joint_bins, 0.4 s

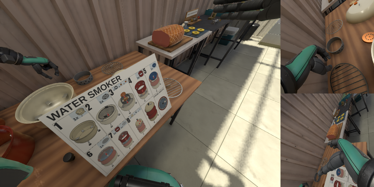R joints 71 60 -20 138 -118 67 -50, 489 -100 436, 39 91 -16, 89 -41 -18, 96, tips 15 -12 123, 21 106 124, 4 106 125, -13 107 122, -28 104 102. L joints 52 63 -1 56 77 -83 -49, 541 612 118, 1 0 -100, -93 36 -1, 20, tips 15 -29 124, 24 -65 125, 6 -64 125, -10 -40 66, -21 -39 59. Torso joints 155. Base. Head 10 36. Camera 190 15 449, 64 14 -76, 16 -99 -4

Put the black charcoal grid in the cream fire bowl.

128 128 128 128 128 128 128 255 128 128 128 128 128 128 128 128 128 128 128 128 128 128 128 114 120 131 120 128 143 116 52 128 128 128 128 128 128 128 128 128 128 128 128 128 128 128 128 128 128 128 128 128
